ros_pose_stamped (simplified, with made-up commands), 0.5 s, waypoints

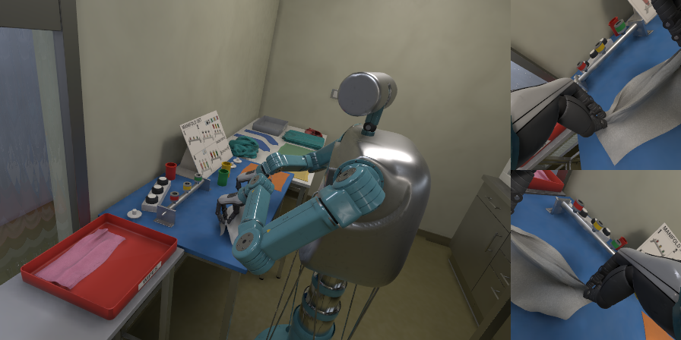R 439 -168 78, 6 0 -100, 100 1 6, 0, tips 16 29 123, 21 44 123, 3 44 124. L 433 26 74, 5 0 -100, -100 -1 -5, 0, tips 14 -31 124, 21 -45 124, 3 -45 124. Base. Camera 138 918 724, 21 -88 -41, -94 -31 17
right_pose: {position: {x: 0.4392, y: -0.1681, z: 0.0777}, orientation: {x: 0.704, y: 0.710, z: 0.018, w: 0.021}}
right_gripper: {position: 0.0000}
right_thumb: {thumb_x: 0.0164, thumb_y: 0.0292, thumb_z: 0.1234}
right_index: {index_x: 0.0208, index_y: 0.0442, index_z: 0.1235}
right_middle: {middle_x: 0.0031, middle_y: 0.0442, middle_z: 0.1236}
left_pose: {position: {x: 0.4329, y: 0.0262, z: 0.0741}, orientation: {x: -0.710, y: 0.704, z: -0.021, w: 0.018}}
left_gripper: {position: 0.0000}
left_thumb: {thumb_x: 0.0145, thumb_y: -0.0308, thumb_z: 0.1238}
left_index: {index_x: 0.0212, index_y: -0.0450, index_z: 0.1238}
left_middle: {middle_x: 0.0029, middle_y: -0.0448, middle_z: 0.1242}
base: {forward: 0.0000, left: 0.0000, turn_left: 0.000}

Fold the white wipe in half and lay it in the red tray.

right_pose: {position: {x: 0.4324, y: -0.1526, z: 0.1164}, orientation: {x: 0.703, y: 0.709, z: 0.037, w: 0.038}}
right_thumb: {thumb_x: 0.0192, thumb_y: 0.0590, thumb_z: 0.1114}
right_index: {index_x: 0.0179, index_y: 0.0260, index_z: 0.1138}
right_middle: {middle_x: 0.0056, middle_y: 0.0364, middle_z: 0.1187}
left_pose: {position: {x: 0.4287, y: 0.0423, z: 0.1140}, orientation: {x: -0.709, y: 0.703, z: -0.039, w: 0.038}}
left_thumb: {thumb_x: 0.0183, thumb_y: -0.0626, thumb_z: 0.1106}
left_index: {index_x: 0.0176, index_y: -0.0257, index_z: 0.1130}
left_middle: {middle_x: 0.0056, middle_y: -0.0365, middle_z: 0.1191}
base: {forward: 0.0000, left: 0.0001, turn_left: 0.000}
